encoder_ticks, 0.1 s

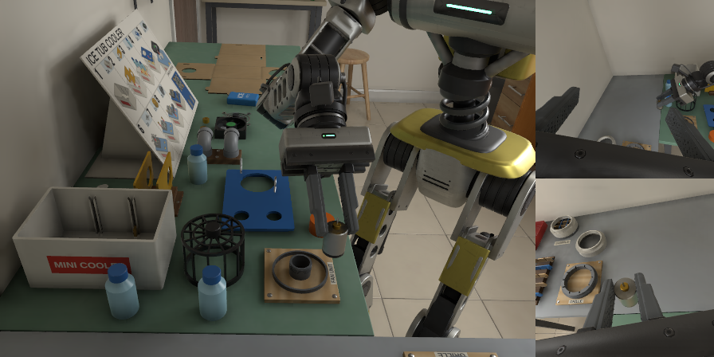R joints 42 11 -42 101 -141 69 1, 521 61 193, 50 64 -59, 79 -61 1, 26. L joints 11 71 55 142 -81 79 0, 324 273 480, 86 -41 -29, -50 -75 -43, 110. Torso joints 428. Base. Camera 882 278 518, -62 -57 -54, -69 72 4
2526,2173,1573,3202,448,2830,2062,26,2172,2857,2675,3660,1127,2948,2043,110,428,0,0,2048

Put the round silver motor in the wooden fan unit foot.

2440,2254,1584,3277,457,2791,2045,0,2172,2857,2675,3660,1127,2948,2044,110,428,0,0,2048
